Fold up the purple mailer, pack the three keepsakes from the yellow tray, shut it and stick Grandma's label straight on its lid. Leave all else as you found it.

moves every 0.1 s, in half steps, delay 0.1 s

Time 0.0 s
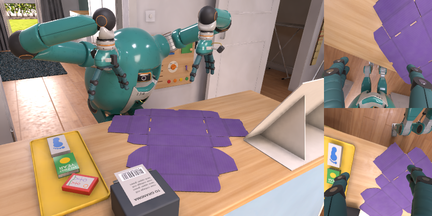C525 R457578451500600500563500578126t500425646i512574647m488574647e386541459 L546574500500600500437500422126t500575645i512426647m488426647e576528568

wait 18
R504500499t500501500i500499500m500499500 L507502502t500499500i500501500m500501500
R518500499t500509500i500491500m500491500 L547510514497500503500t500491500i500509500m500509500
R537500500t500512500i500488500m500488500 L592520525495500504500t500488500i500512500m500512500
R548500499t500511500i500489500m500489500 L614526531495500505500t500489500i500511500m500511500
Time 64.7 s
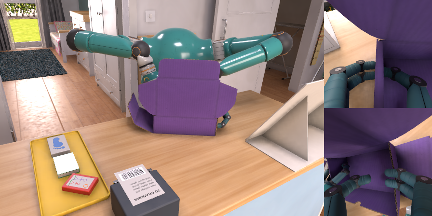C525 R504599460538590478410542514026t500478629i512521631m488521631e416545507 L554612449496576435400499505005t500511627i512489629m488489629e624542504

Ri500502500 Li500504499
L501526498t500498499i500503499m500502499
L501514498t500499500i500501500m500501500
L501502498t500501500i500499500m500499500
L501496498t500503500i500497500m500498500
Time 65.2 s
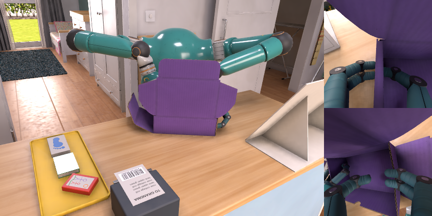C525 R504599460538590478410542514026t500478629i512521630m488521631e416545507 L554612449497576435400500505006t500512628i512489630m488489630e624542504

Ri500503502m500506503 L502478501502500499500t500504500i500496500m500496500
L502448516524500498500t500506500i500494500m500493500
L500426529545500498500t500509501i500493500m500492500e503458518
L488424539559500503500i500494501m500494501
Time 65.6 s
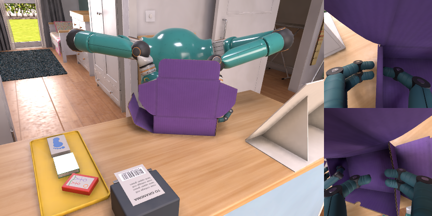C525 R504599460538590478410542514026t500478629i512521630m488522631e416545507 L554604452498583444400501505017t500517628i512484630m488484630e624538505

L474434542567502509500t500504501
L459460534556506522500
Rm500505502 L454492521538504531500t500499500m500499500
R501514504501500498500 L471516508520502521500
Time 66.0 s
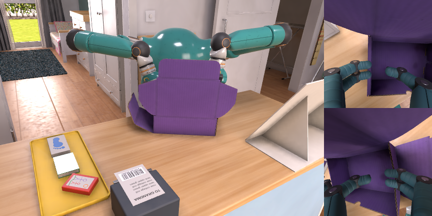C525 R504599460538590478410542514026t500478629i512521630m488522631e416545507 L548593461487598483401488505027t500523629i512479630m488480631e622533506

Ri500503503m500504502 L488526503
L498528501501500502500
L500526500
Ri500504502 L500532500m500498502
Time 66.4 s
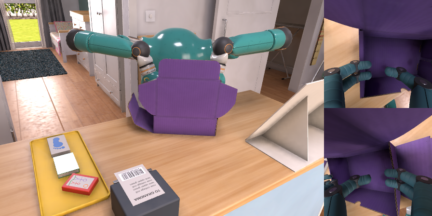C525 R505599460539589477410542514026t500478629i512521631m488522631e416545507 L545597462481597488402481505025t500522629i512479631m488481628e622537504

Ri500504502 L498536501m500497504
Rm500503501 Lm500496506
Li500498502
Lm500495508
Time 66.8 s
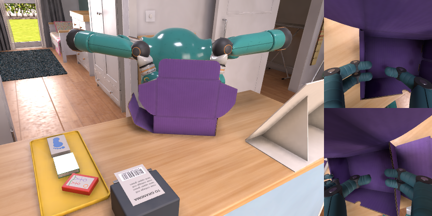C525 R505599460539589477410542513026t500478629i512521631m488522631e416545507 L546598462482598488402483505024t500522629i512480629m488482626e622537504

Li500497502m500494508
Rm500503501 Lm500493509
Li500497502m500493509
Ri500505502 Lm500493510
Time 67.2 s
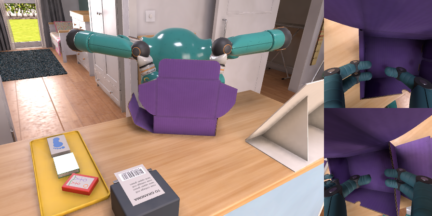C525 R505599460539589477410542513026t500478629i512521631m488522631e416545507 L545597462482598488402483505025t500522629i512479630m488481628e621537504

Rm500503501 Lm500492509
Rt500499500 Lm500492509
R497486505499498498500t500490501i500515501m500513501
R494442510494492500500t500489500i500518501m500516501 Lm500491509
R471418508490488494500i500511499m500512500 Li500499500
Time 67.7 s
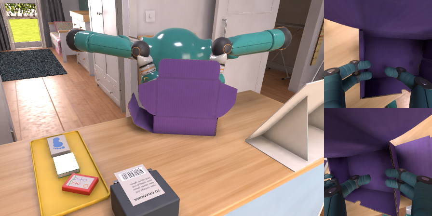C525 R504598461539589478410542513032t500476630i512525632m488524631e416544507 L545597462483598488402483505026t500522629i512478631m488481629e621537504

R435432503493490489500i500501499m500502499 Lm500490509
R405460501498494486500t500499500i500496499e427500574
R392478500504496484500m500497499e429502582 Li500501499m500489509
R390488499506496484500 L500536500m500489509
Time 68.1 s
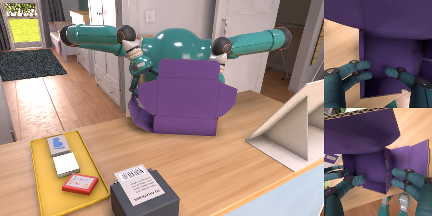C525 R492584463546585476412548504050t500467629i512534631m488534631e405542519 L545597462483598488402483505026t500522629i512477631m488481630e621537504

R392496498506496484500 Lm500489509
R402522498504496482500m500499500 Lm500488509
R421560499503498481500
R444580499502500483500
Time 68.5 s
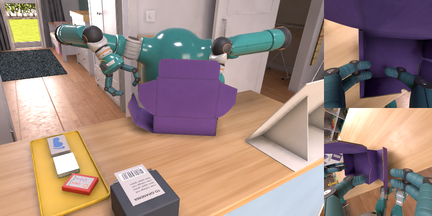C525 R469583464557579479419559503048t500467630i512532631m488532630e393544536 L545597462483598488402483505026t500522629i512478631m488480630e621537504

R462578498501500487500 Lm500488509
R479554498500500492500
R491524496 Lm500487509
R499506496
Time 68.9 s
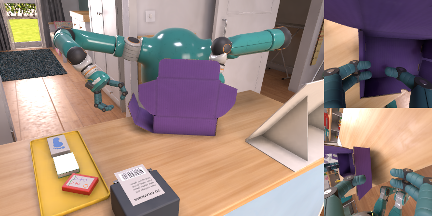C525 R460598465565573480426567504048t500467630i512532631m488532630e389548542 L545597462483598488402483505026t500522629i512478631m488480631e621537504

hold
hold
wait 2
R503504495 Lm500486508
R502504493
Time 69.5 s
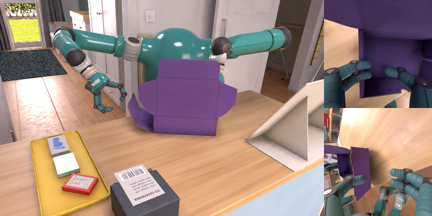C525 R460598465565573479426567503048t500467630i512532631m488532630e389548542 L545597462483598488402483505026t500522629i512478631m488480631e621537504

hold
hold
R508504498501500498500
R536520496502500491500
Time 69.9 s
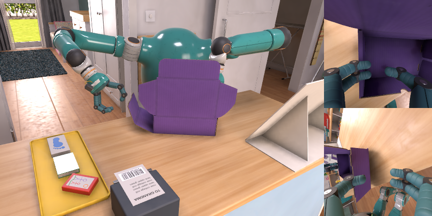C525 R460598464565573479426567504048t500467630i512532631m488532630e389548542 L545597462483598488402483505026t500522629i512478630m488479631e621537504

R567534496500500484500
R584532496500500477500e510518468
R586522495500500477500
R583502494499500480500
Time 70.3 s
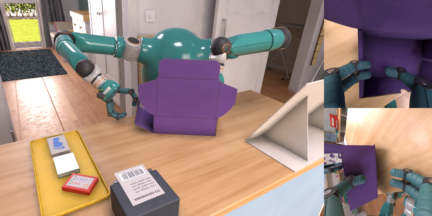C525 R475604464575563480436577503048t500467630i512532631m488532630e391551537 L545597462483598488402483505027t500522629i512478630m488479631e621537504

R576488496499500482500
R563480497500500485500 L504538499502500506500
R553476496501500489500
R545478496499500496500
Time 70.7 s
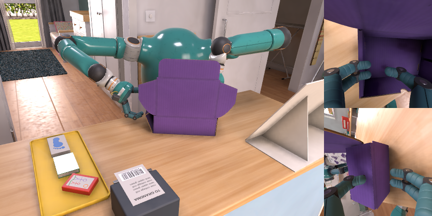C525 R490600463582554479446584503047t500468629i512532631m488532630e394555530 L545597462483598488402483505027t500522629i512478630m488479631e621537504

R541484497499500504500
R536492496502500516500t500499501
R532500495502500529500e530462467
R524506496501500535500e536456465
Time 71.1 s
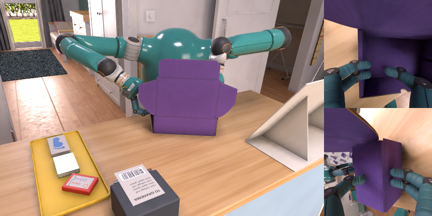C525 R498597463578559480440580503048t500467630i512532631m488533631e397552525 L545597462483598488402483505027t500522629i512478630m488479631e621537504

R515512496500500537500e539458467
R511518489492506546500
R509522481484514554500
R510522476476518556500
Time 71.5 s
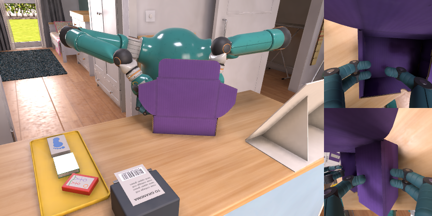C525 R501600462556579475419558503048t500467630i512532631m488532630e406543517 L545597462483598488402483505027t500522629i512478630m488479631e621537504

R507526473470516558500
R505528474465514555500t500501500
R505528474466510549500
R504518482479506531500
